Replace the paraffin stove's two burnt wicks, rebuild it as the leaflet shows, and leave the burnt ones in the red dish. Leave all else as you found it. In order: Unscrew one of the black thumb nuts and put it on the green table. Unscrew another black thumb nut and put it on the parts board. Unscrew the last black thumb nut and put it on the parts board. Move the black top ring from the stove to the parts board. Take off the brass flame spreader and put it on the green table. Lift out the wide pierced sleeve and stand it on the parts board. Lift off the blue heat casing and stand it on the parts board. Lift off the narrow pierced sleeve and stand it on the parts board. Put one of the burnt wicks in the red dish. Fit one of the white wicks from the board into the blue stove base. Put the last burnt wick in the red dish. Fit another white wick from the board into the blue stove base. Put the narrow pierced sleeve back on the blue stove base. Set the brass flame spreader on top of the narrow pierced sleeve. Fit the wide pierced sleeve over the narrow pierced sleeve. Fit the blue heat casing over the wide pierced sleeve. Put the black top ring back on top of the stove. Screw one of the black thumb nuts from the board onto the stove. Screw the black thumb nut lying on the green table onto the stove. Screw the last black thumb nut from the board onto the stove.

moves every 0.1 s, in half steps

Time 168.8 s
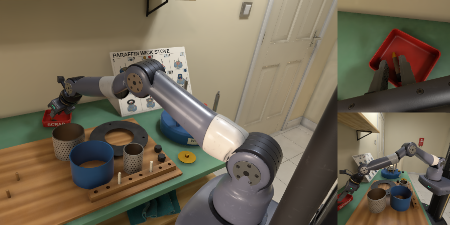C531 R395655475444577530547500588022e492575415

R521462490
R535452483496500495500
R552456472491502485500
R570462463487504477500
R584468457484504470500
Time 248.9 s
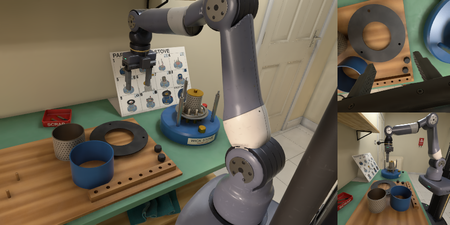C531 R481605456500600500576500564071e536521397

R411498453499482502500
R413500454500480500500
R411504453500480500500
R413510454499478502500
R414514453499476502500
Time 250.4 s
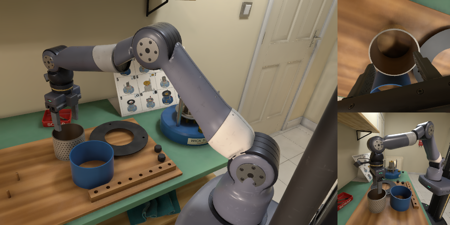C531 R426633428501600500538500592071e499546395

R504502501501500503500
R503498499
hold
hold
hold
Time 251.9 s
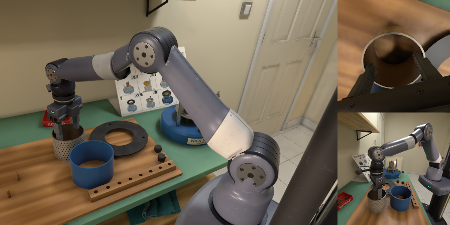C531 R427643428500600500538500592071e497549397

R503516499
R503504499500500500512
hold
R502498501
hold
hold
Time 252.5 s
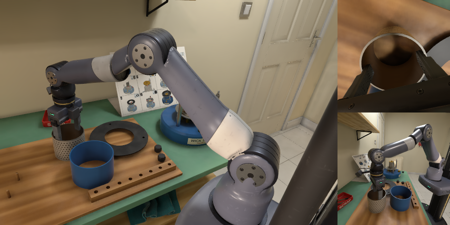C531 R427645428500600500538500592081e497550397

hold
R503480499
R503458499
R503432499500504500500
R504418501500506500500
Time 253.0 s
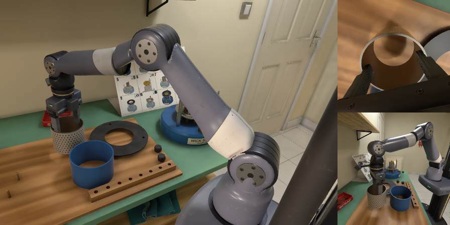C531 R427634428501600500540500592081e499547396

R511406505500510500500
R519400508500512500500
R527400513500512500500
R537406517500514500500
R549412523500516500500
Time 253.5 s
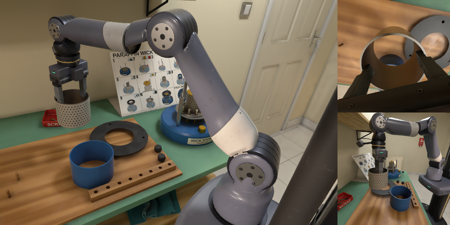C531 R433608431500600500551500586081e507537394

R559422530500516500500
R571434535500520500500
R577446539500524500500
R583458541500524500500
R588468544500522500500
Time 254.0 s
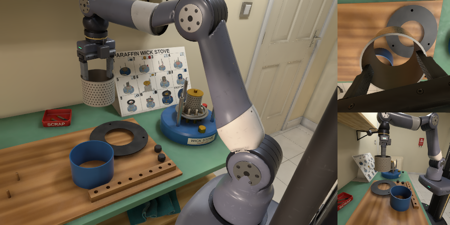C531 R454593442500600500567500574081e522526394

R592476546500522500500
R593484547500520500500
R592492546500518500500
R592496546500518500500
R592498546501518498500
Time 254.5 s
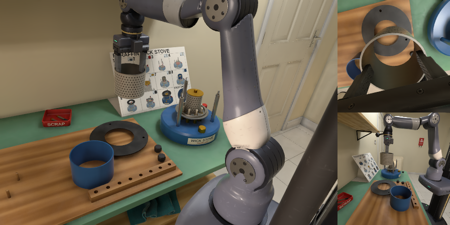C531 R479591455499600500580501560081e536520395

R593498547501518498500
R592498546500518500500
R590498545500518500500
R592498546501520498500
R592498546501520498500
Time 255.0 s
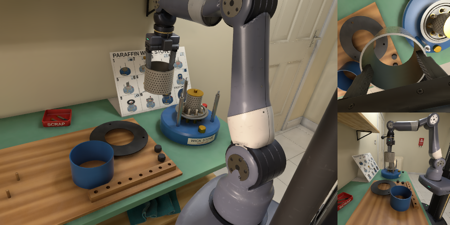C531 R504591468500600500589500545081e546518396

R592498546500520500500
R593500544500522500500
R591500543501526498500
R590500545501526498500
R586502545500518500500
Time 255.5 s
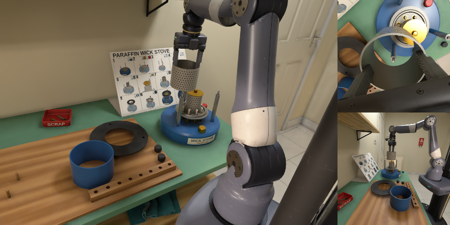C531 R529591481500600500597500524081e553518400

R581502541500510500500
R562504529
R542506520
R519504510
hold
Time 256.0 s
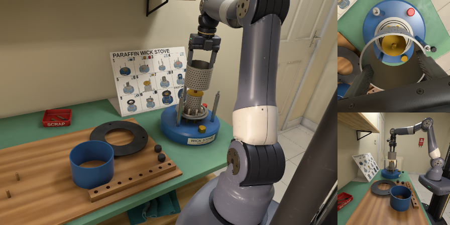C531 R541592487499600500598501521081e557520405

hold
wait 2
R499498497
hold
R499498497
R499498497
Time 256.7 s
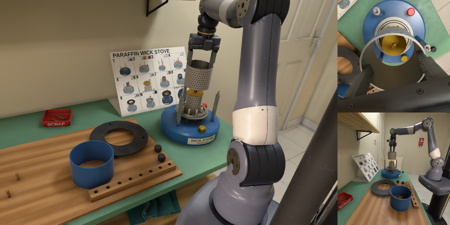C531 R541592487500600500598500521081e557520405

hold
hold
hold
R501514498
R501534498
R501552498
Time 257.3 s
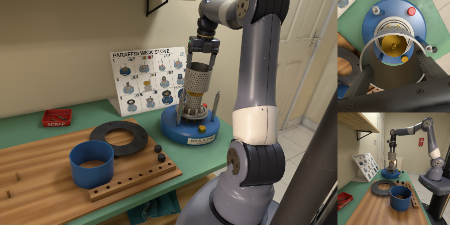C531 R541596487500600500598500521081e557520405

R501562498
R500566500
R500564500
R501550498
R501536498
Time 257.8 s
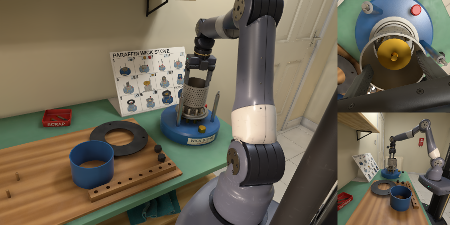C531 R541613487500600500598500521081e556522410

R501528498
R500522500
R501522498
R501522498
R501520498
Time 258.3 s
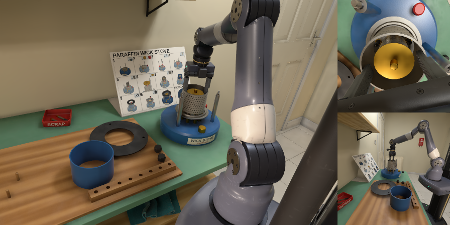C531 R541620487500600500598500521081e556524412

R500518500
hold
R501502498
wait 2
R501500498500500500494
R501496498
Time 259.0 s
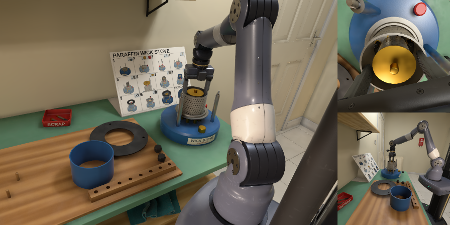C531 R541623487500600500598500521077e556524413

R501480498
R498460496
R485448483500498500500
R472446467500496500460
R453462448500492500460
